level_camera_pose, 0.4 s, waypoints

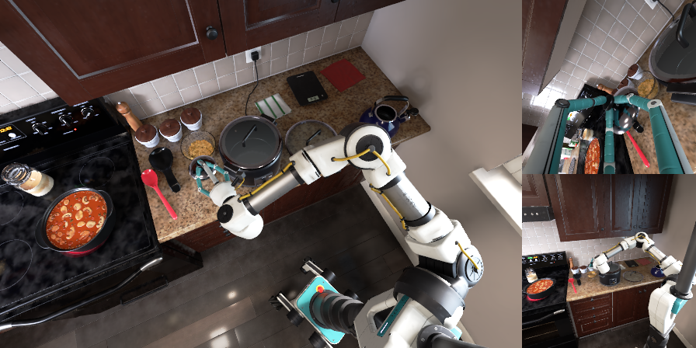R -218 771 391, -57 29 77, 17 96 -24, 14, tips 0 -12 199, 12 8 199, -11 8 199. Base. Camera 1099, -2 91 42, 100 2 0
R446693348443529577517596476014t500500500i500500500m500500500 B500500500

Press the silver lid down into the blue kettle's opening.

R448685349444528578516596477000t500513495i486488494m513488494
